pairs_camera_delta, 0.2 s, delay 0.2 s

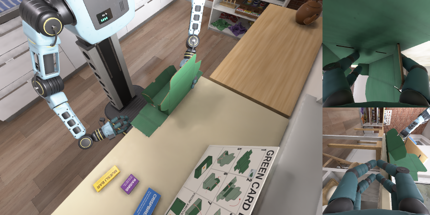R -178 72 841, 85 -42 31, 0 -60 -80, 0, tips 19 -6 130, 19 8 130, -19 5 130, -19 -8 131. L 124 -126 866, -17 97 18, 96 20 -17, 75, tips 19 47 131, 19 -43 129, -19 -42 131, -19 47 131. Base. Camera 1443, -5 -53 -85

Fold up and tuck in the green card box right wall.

R: position x=+26 y=+10 z=-19 rotation rx=-0.8 ry=-1.3 rz=+0.2 thumb thumb_x=+0 thumb_y=+2 thumb_z=+0 index index_x=+0 index_y=-4 index_z=-1 middle middle_x=+0 middle_y=-4 middle_z=-1 ring ring_x=+0 ring_y=+5 ring_z=-2 | L: position x=-2 y=+5 z=+9 rotation rx=-0.4 ry=+2.3 rz=-0.6 grip=-4 thumb thumb_x=+0 thumb_y=-2 thumb_z=+0 index index_x=+0 index_y=+0 index_z=+2 middle middle_x=+0 middle_y=+1 middle_z=+0 ring ring_x=+0 ring_y=-5 ring_z=+1 | base forward=+0 left=+0 turn_left=+0.0
